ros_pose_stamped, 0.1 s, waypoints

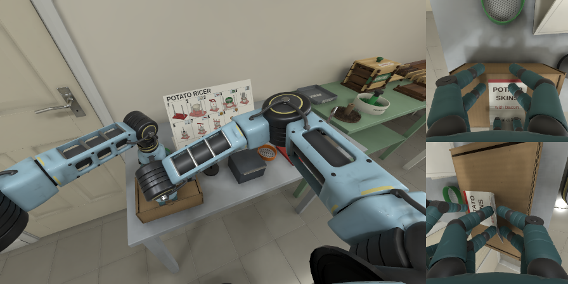R 459 1 106, 46 -2 -89, -89 6 -46, 3, tips 19 -12 129, 19 7 130, -19 11 129, -19 -7 130. L 559 16 105, 14 0 -99, -5 -100 0, 36, tips 19 26 131, 19 -26 131, -19 -26 132, -19 27 132. Base. Head -22 44. Camera 130 -31 606, 67 -27 -70, -37 -93 0
right_pose: {position: {x: 0.4588, y: 0.0011, z: 0.1064}, orientation: {x: -0.662, y: 0.711, z: -0.170, w: 0.163}}
right_gripper: {position: 0.0030}
right_thumb: {thumb_x: 0.0187, thumb_y: -0.0121, thumb_z: 0.1294}
right_index: {index_x: 0.0186, index_y: 0.0071, index_z: 0.1298}
right_middle: {middle_x: -0.0186, middle_y: 0.0111, middle_z: 0.1291}
right_ring: {ring_x: -0.0186, ring_y: -0.0074, ring_z: 0.1296}
left_pose: {position: {x: 0.5593, y: 0.0161, z: 0.1054}, orientation: {x: 0.997, y: -0.024, z: 0.071, w: 0.000}}
left_gripper: {position: 0.0357}
left_thumb: {thumb_x: 0.0186, thumb_y: 0.0258, thumb_z: 0.1314}
left_index: {index_x: 0.0186, index_y: -0.0260, index_z: 0.1309}
left_middle: {middle_x: -0.0186, middle_y: -0.0264, middle_z: 0.1315}
left_ring: {ring_x: -0.0186, ring_y: 0.0271, ring_z: 0.1318}
base: {forward: 0.0000, left: 0.0000, turn_left: 0.000}
head: {pan: -0.383, tilt: 0.768}

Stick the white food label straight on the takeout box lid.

right_pose: {position: {x: 0.4623, y: 0.0008, z: 0.1049}, orientation: {x: -0.689, y: 0.718, z: -0.076, w: 0.069}}
right_gripper: {position: 0.0039}
right_thumb: {thumb_x: 0.0192, thumb_y: -0.0115, thumb_z: 0.1294}
right_index: {index_x: 0.0186, index_y: 0.0078, index_z: 0.1297}
right_middle: {middle_x: -0.0186, middle_y: 0.0131, middle_z: 0.1291}
right_ring: {ring_x: -0.0186, ring_y: -0.0082, ring_z: 0.1296}
left_pose: {position: {x: 0.5608, y: 0.0481, z: 0.1029}, orientation: {x: 0.999, y: -0.024, z: 0.037, w: 0.002}}
left_gripper: {position: 0.0360}
left_thumb: {thumb_x: 0.0186, thumb_y: 0.0267, thumb_z: 0.1310}
left_index: {index_x: 0.0186, index_y: -0.0261, index_z: 0.1309}
left_middle: {middle_x: -0.0186, middle_y: -0.0260, middle_z: 0.1317}
left_ring: {ring_x: -0.0186, ring_y: 0.0259, ring_z: 0.1309}
base: {forward: -0.0005, left: 0.0002, turn_left: 0.001}
head: {pan: -0.371, tilt: 0.769}
